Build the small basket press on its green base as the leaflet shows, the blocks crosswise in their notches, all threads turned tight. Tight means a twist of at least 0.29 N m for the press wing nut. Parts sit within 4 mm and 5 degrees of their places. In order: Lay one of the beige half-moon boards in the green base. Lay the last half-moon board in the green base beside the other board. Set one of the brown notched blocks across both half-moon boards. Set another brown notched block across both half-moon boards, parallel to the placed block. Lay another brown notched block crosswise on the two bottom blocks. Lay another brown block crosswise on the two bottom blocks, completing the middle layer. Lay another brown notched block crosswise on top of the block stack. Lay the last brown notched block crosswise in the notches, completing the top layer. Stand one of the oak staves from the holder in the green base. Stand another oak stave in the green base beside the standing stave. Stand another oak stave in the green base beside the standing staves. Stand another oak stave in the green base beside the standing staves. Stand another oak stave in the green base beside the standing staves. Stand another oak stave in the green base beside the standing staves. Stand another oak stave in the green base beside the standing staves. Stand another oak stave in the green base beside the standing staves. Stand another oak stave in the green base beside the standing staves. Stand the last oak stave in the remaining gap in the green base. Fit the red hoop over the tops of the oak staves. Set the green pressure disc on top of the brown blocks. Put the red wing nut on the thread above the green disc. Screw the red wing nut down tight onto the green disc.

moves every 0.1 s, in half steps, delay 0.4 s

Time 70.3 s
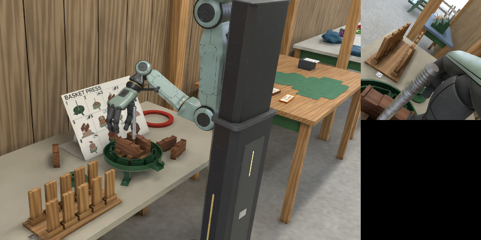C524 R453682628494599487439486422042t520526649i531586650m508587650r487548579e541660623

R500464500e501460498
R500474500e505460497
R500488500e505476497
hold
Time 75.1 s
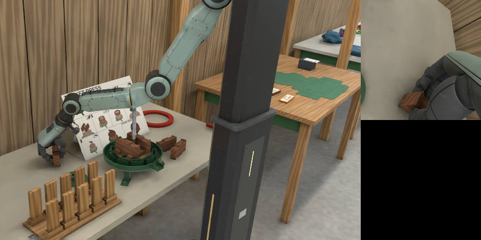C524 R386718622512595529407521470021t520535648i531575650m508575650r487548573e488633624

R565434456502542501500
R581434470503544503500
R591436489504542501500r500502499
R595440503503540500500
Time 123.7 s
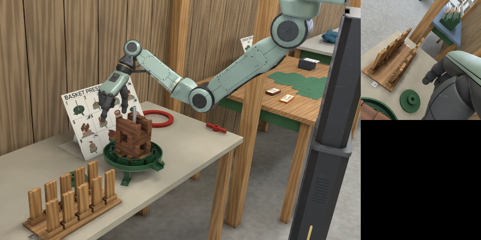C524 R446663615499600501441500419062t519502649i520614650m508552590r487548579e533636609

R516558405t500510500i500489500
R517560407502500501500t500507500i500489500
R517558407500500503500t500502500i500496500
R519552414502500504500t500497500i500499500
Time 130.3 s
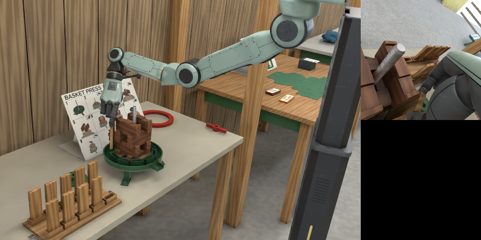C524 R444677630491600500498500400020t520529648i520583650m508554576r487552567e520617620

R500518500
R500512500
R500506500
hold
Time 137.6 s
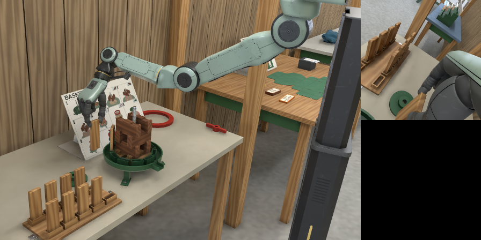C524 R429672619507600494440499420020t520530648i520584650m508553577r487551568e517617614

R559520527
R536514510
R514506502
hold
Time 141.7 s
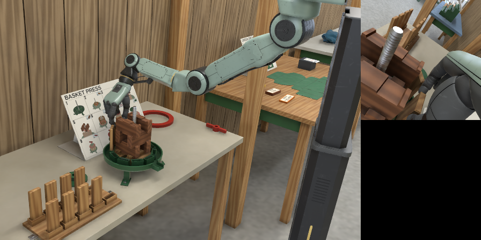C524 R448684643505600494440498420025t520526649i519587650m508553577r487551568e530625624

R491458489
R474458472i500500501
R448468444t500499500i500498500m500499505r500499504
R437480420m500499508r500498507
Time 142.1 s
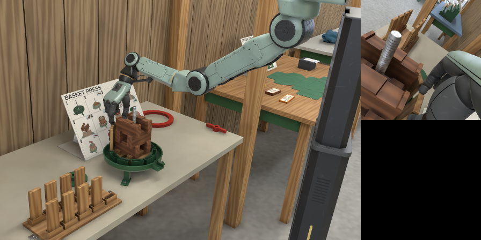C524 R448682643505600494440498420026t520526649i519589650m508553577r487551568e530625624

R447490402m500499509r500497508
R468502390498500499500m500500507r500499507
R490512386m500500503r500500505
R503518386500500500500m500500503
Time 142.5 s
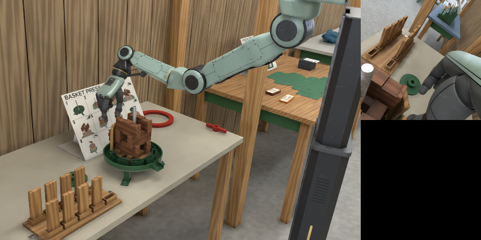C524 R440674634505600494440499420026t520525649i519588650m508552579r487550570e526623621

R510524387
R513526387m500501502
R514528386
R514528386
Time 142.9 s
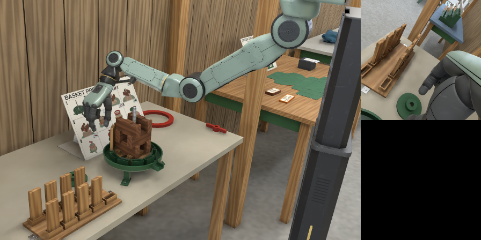C524 R434675609506600494440499420026t520525649i520588650m508552587r487548579e523627609

R517526385
R517526385
R517526388
R516522402498500499500
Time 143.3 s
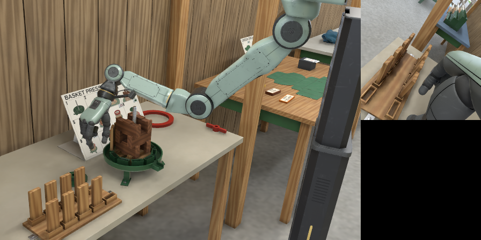C524 R437681584506600495440500420026t520525649i520588650m508553589r487548579e529637596

R513518427
R508510457
R505504485
R501500498
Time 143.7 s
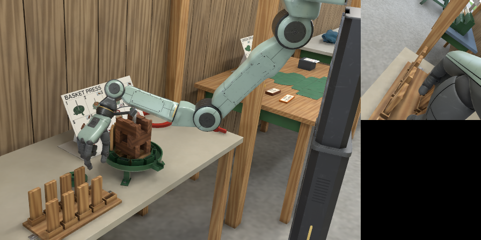C524 R441687559507600495440500420026t520525649i520588650m508553589r487548579e535643584

hold
hold
R500516500
R500530500
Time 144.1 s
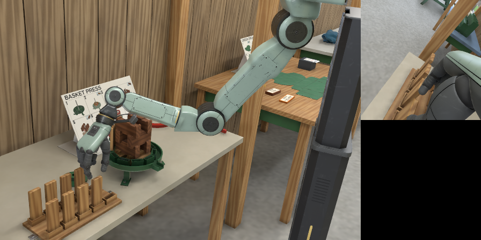C524 R442689551507600495440500420026t520525649i520588650m508553589r487548579e537645580

R499534502
R499528502
R500516500
hold
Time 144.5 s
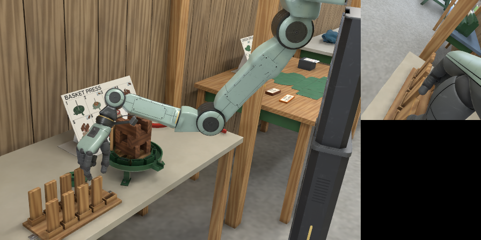C524 R442691550507600494440500420026t520525649i520588650m508553589r487548579e537645580

hold
R500500500
Rt500501500i500499500
Rt500505500i500496500
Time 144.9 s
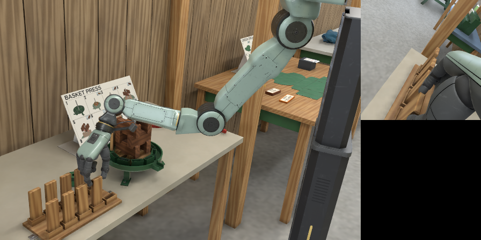C524 R442696551507600494440500420026t520525649i520588650m508553589r487548579e538645580

hold
Ri500496500
Rt500501500i500499500
Rt500505499i501494499m500500498r500500499
Rt501510498i502490498m500499496r500500496
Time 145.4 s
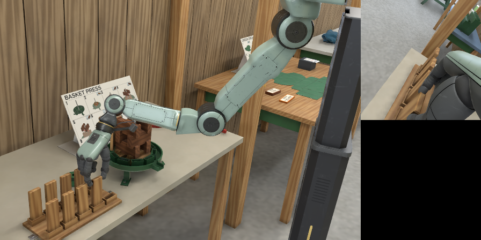C524 R442696551507600494440500420022t520528649i520586650m508553589r487548579e538645580

Rt501512497i502488497
Rt501513497i502488497m500500496r500500496
Ri501488498m500500496r500500497
Rm500500496r500500497
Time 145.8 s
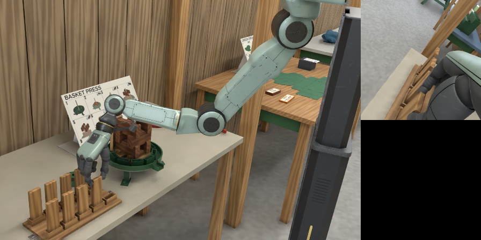C524 R442696551507600494440500420021t520529649i520584650m508553588r487548579e538645580

Rt501512498m500500496r500501497
hold
Rm500500496r500501497
R500498500
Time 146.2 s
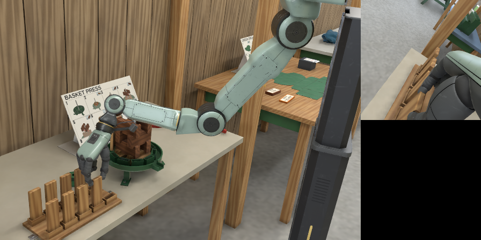C524 R442696551507600494440500420019t520530648i520584650m508552583r487549574e538645580

R500488500m500501497r500501497
R500476500
R500464500
R500456503500502500500m500501499r500501499
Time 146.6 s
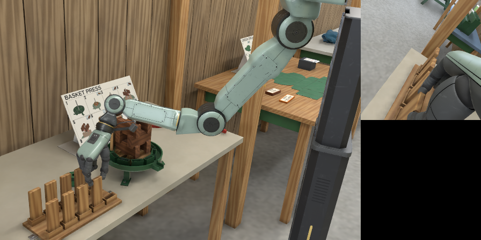C524 R442696551507600494440500420019t520530649i520584650m508552578r487550570e538645580

R503452515
R507454535
R509458569500502500500
R509464600500506500500
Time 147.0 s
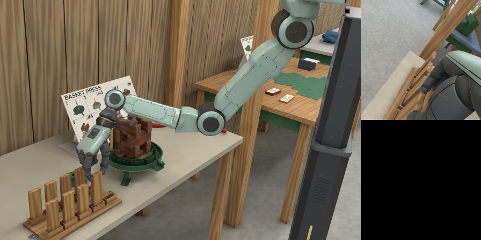C524 R442690551507600494440499420020t520530649i520584650m508553576r487551568e538645580

R500466613500512497500
R489468614500516497500
R477472612501520498500
R467476612501524498500
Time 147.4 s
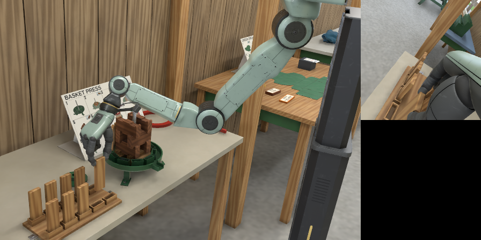C524 R443680562506600494438499421020t520530649i520584650m508554576r487551567e538645583

R463476610501524498500
R464476612502524501500
R469476613502524501500
R473478614502522501500
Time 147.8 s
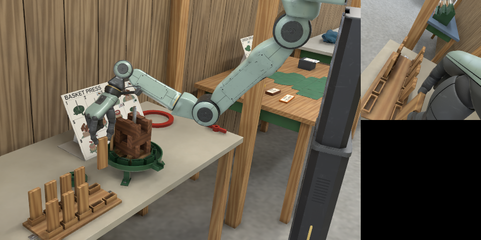C524 R440673587506600493428499431020t520530649i520584650m508554576r487551567e535642593

R479480614502520501500
R489482614502520501500
R505486613502520501500
R522494609502520501500
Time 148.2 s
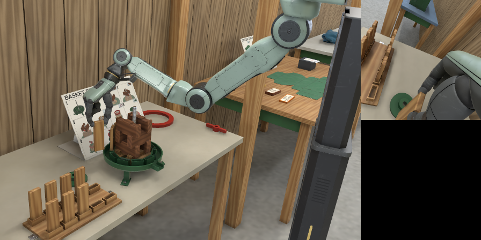C524 R432668615505600492416500446020t520530649i520584650m508554576r487551567e529633607

R550506596503518500500
R573520574501516498500
R592534543500514500500
R598540516500510500500
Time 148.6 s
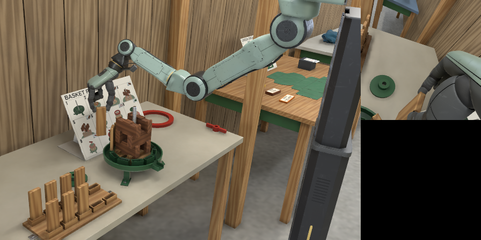C524 R432665637503600491409499458020t520530649i520584650m508554576r487551567e528628616

R582536497501506498500
R556524493
R526514494
hold
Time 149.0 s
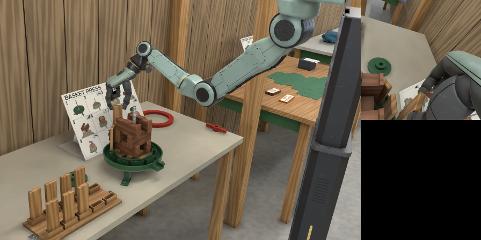C524 R452672651502600491405499470020t520530649i520584650m508554576r487551567e543639619

hold
hold
R501502498
R503506500499500502500
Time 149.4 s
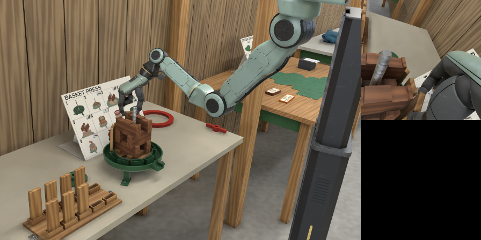C524 R460675650502600492404500471020t520530649i520584650m508554576r487551567e549644616

R502512501
R502516501499498502500
R500520500
R500524500
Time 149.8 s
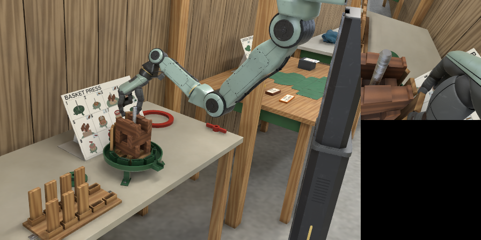C524 R459676650503600491404500471020t520530649i520584650m508554576r487551567e549643616

R501524498
R501522498
R500518500
R500512500
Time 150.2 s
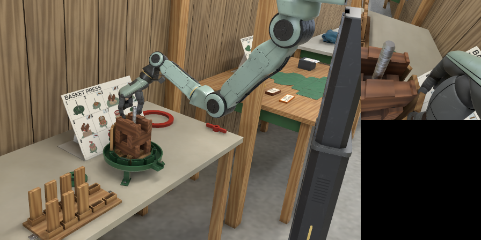C524 R460680651502600491405499470020t520530649i520584650m508554576r487551567e550644616

R500506500
hold
hold
Rt501506499i501494499
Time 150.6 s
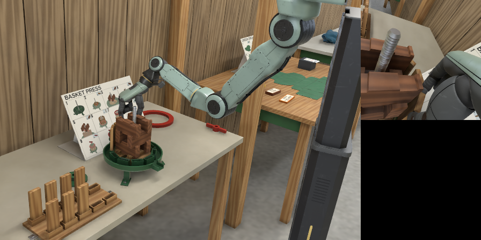C524 R460684651502600491405499470020t520530649i520584650m508554576r487551567e551645616

Rt501500500i500499500
Rt500499500i500501500
hold
Rt500499500i500501500
Ri500502500
Rt500497500i500504500
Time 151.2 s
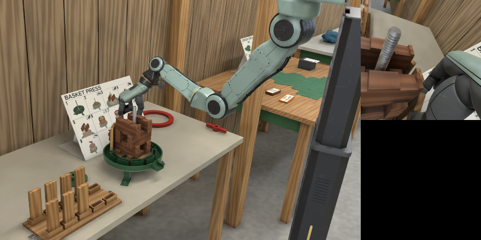C524 R460684651501600491405499470022t520528649i520584650m508554576r487551567e551645616

Ri500504500
Ri500505500
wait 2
Ri500505500
R497494497
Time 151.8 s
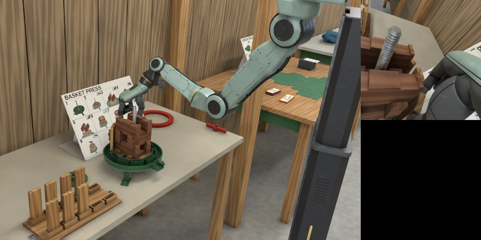C524 R460685651501600491405498470026t520525649i520587650m508554576r487551567e551645616

R498484496
R494470498
R489458498i500502501
R467458495500494500500
R431468491500488500500i500497500m500499506r500498505
R410480475501484498500m500498509r500497507
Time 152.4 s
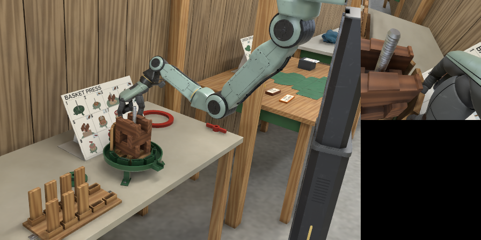C524 R460683651501600490405499470028t520525649i519589650m508554576r487551567e551645616

R406490453501480498500i500497500m500498509r500497508
R417498428500478500500m499500507r500499507
R434502411500476503500i500499500m499501505r500500505
R450508402500478503500t499500500m500500503
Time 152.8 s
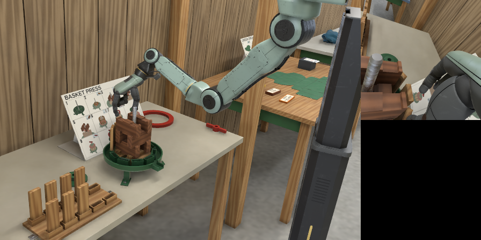C524 R452675649502600491406499466029t520525649i519591650m508554577r487551568e543639619

R461514395502482501500m500500502r500500502
R472520391502482501500
R481522391499484502500
R488522389499486502500
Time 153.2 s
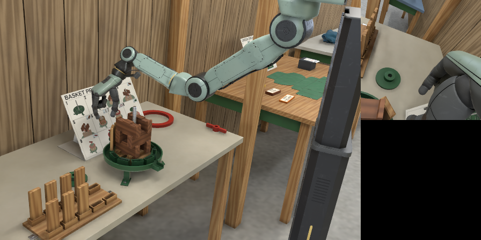C524 R433674635505600491413500450027t520524649i520588650m508552587r487548578e529629617

R492522390500486500500
R495524390500486500500
R496526391499484502500
R496526391499482502500
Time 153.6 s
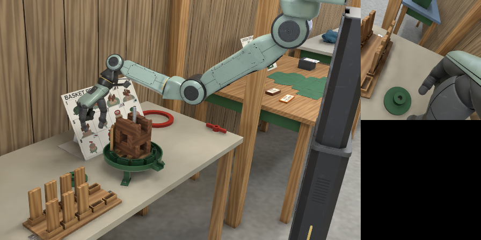C524 R427678611506600493421500439026t519524649i520588650m508552589r487548580e524629607

R496524391500480500500
R496522404500482500500
R498516429499486502500
R498510459499492502500
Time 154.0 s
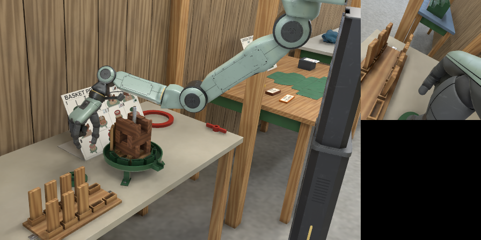C524 R425684584506600494430500429026t519524649i520588650m508552589r487548580e523632593

R500504484
hold
hold
hold
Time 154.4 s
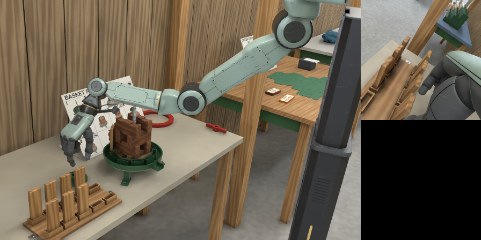C524 R424688566507600495439500421026t519524649i520588650m508552589r487548580e520630587

R499516502500498500500
R499530502
R499534502
R499528502
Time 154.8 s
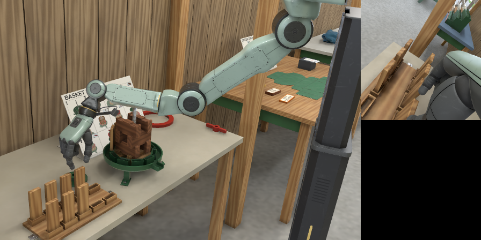C524 R424689564507600495439500420026t519524649i520588650m508552589r487548580e520630586

R502516501
hold
R500500500
hold
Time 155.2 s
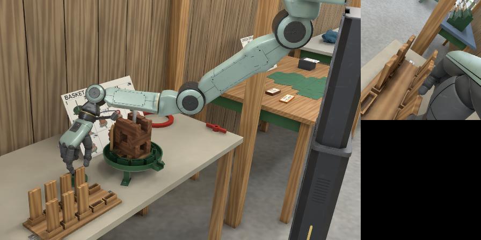C524 R424694564507600495440500420026t519524649i520588650m508552589r487548580e519629586

Rt500502500i500498500
Rt500505500i500495500
Ri500495500
Rt500505500i500495500
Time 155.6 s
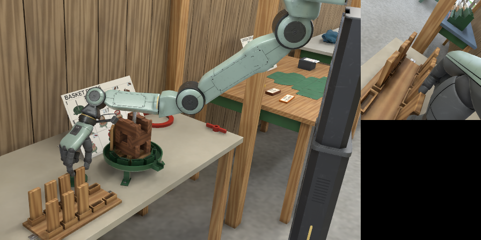C524 R424696564507600495440500420026t519524649i520588650m508552589r487548580e519629586

Rt500502499i500497499
Rt501506498i501493498m500500498r500500498
Rt501511497i502488497m500500496r500500496
Rt501513498i502488498
Rm500500496r500500496
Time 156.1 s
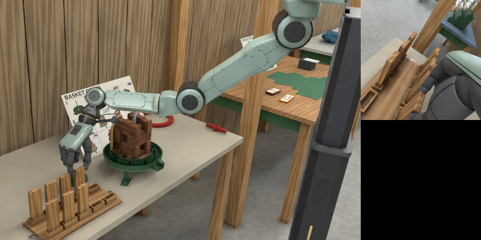C524 R424696564507600495440500420021t519528649i520585650m508552589r487548580e519629586

Rm500500496r500500497
Rm500500496r500500497
Ri501488497m500500496r500501497
hold
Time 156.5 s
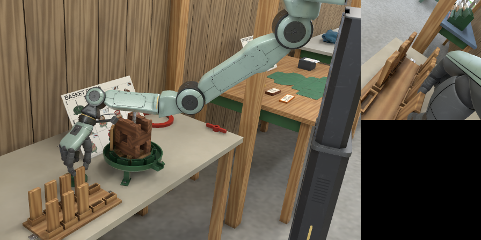C524 R424696564507600495440500420019t519529648i520583650m508552585r487548576e519629586

Rm500500496r500501497
R500498500
R500488500m500501497r500501497
R500476500
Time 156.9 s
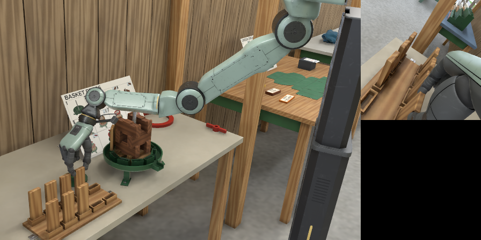C524 R424696564507600495440500420019t519529649i520583650m508552580r487549572e519629586

R500464500
R502456501m500501500r499502499
R512454505498506499500
R525458511498512499500
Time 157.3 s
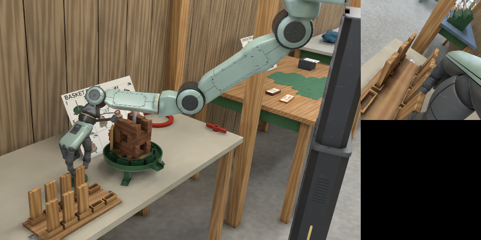C524 R424694564507600495440500420020t519529649i520583650m508553576r487550569e519629586

R540468518500518500500
R550476525501524498500
R554480526500524497500
R556480530498526499500
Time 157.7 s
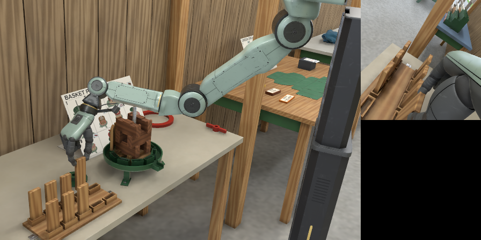C524 R426684565506600494436499423020t519529649i520583650m508554576r486552567e524634586

R564478539498528499500
R573478547501530498500
R579476558501530498500
R584476568500530497500
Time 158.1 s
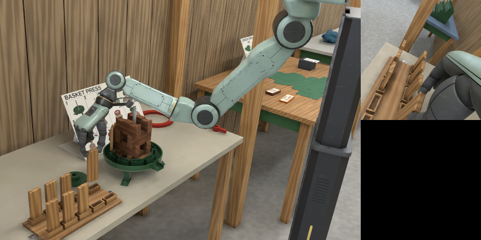C524 R436679570505600493425499434020t519529649i520583650m508554576r486552567e534642587

R586478575500528497500
R585482576500526497500
R584482578500522497500
R584484580500520497500
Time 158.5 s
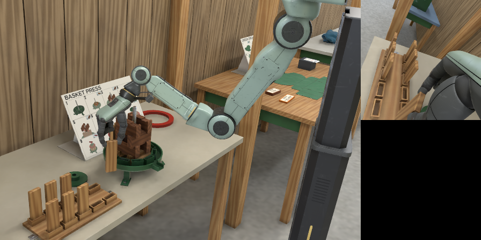C524 R453674582503600492412499453020t519529649i520583650m508554576r486552567e550652588

R584484580501518496500
R584484578501518496500
R581486581501520498500
R577488582501522498500
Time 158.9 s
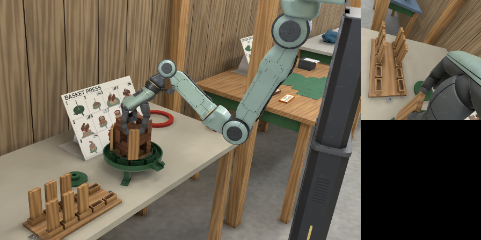C524 R472669598501600491404498471020t519529649i520583650m508554576r486552567e565657590

R556494591500528497500
R528506599501534496500
R487518597503536497500
R450528589501534498500
